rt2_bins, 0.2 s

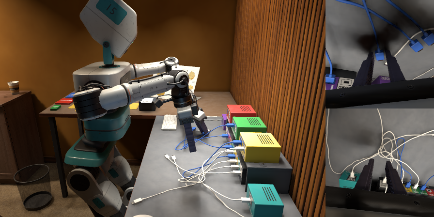R 467 -339 188, 21 2 -98, -8 100 0, 30. L 545 161 17, 40 30 -87, -59 81 0, 30. Base. Camera 453 -1187 634, -10 94 -33, 99 10 -2

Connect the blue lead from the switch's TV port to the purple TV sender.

0 128 128 128 128 128 128 196 128 128 128 128 128 128 255 128 128 128
